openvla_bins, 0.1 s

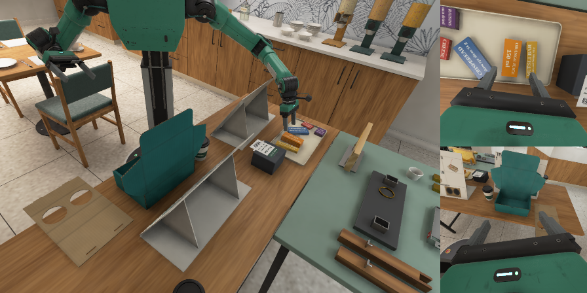R -537 -266 913, 72 69 -2, -35 34 -87, 110. L 351 -106 1208, 16 88 46, -64 44 -63, 72. Base. Camera 1529, 8 -77 -63

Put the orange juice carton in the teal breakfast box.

128 128 128 128 128 128 255 129 129 129 128 128 128 167 128 128 128
